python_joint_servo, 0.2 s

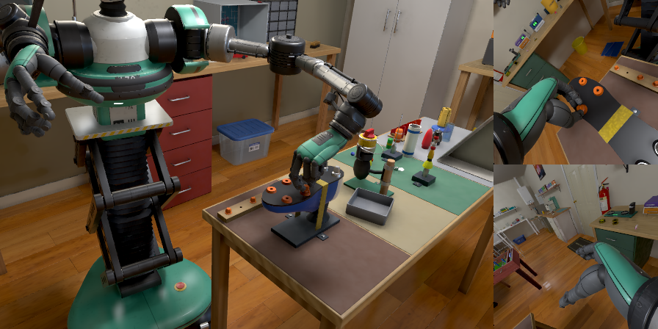R joints 62 64 -35 133 -141 78 -60, 527 -188 408, 63 56 -54, 70 -72 6, 96, tips 15 -12 123, 21 106 124, 4 106 125, -13 107 122, -28 104 102. L joints 94 45 -94 55 129 -86 -92, 562 275 172, -1 0 -100, 16 99 0, 11, tips 16 -34 124, 23 -59 124, 6 -61 125, -10 -41 61, -22 -40 55. Torso joints 266. Base. Camera 1136 -254 614, -75 47 -46, 51 86 5
right.servo_j([1.079, 1.123, -0.613, 2.329, -2.455, 1.362, -1.044])
right.gripper.move(0.096)
right.move_thumb(0.015, -0.012, 0.123)
right.move_index(0.021, 0.106, 0.124)
right.move_middle(0.004, 0.106, 0.125)
right.move_ring(-0.013, 0.107, 0.122)
right.move_little(-0.028, 0.104, 0.102)
left.servo_j([1.642, 0.779, -1.639, 0.960, 2.253, -1.494, -1.600])
left.gripper.move(0.011)
left.move_thumb(0.016, -0.034, 0.124)
left.move_index(0.023, -0.059, 0.124)
left.move_middle(0.006, -0.061, 0.125)
left.move_ring(-0.010, -0.041, 0.061)
left.move_little(-0.022, -0.040, 0.055)
torso.move(0.266)
base.move(0.000, 0.000, 0.000)

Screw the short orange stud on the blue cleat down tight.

right.servo_j([1.078, 1.123, -0.613, 2.330, -2.456, 1.362, -1.043])
left.servo_j([1.665, 0.976, -1.667, 1.273, 2.185, -1.161, -1.149])
left.gripper.move(0.020)
left.move_thumb(0.015, -0.029, 0.124)
left.move_index(0.023, -0.064, 0.125)
left.move_middle(0.006, -0.064, 0.125)
left.move_ring(-0.010, -0.041, 0.063)
left.move_little(-0.022, -0.040, 0.057)
